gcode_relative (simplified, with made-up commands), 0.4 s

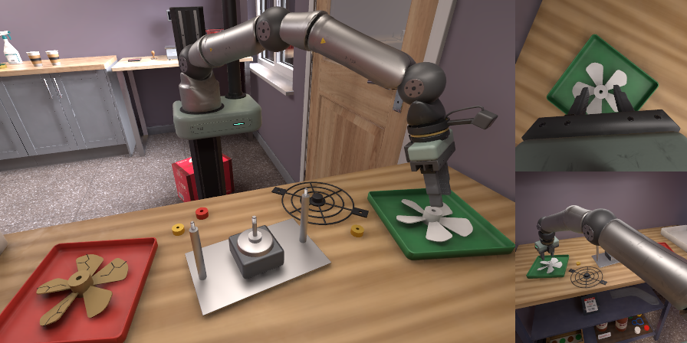R 737 404 926, 34 19 -92, 50 -87 0, 46. Base. Camera 1082 -63 1258, -84 22 -50, 27 96 -3

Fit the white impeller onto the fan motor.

G91 G1 X-3.3 Y0.7 Z-31.8
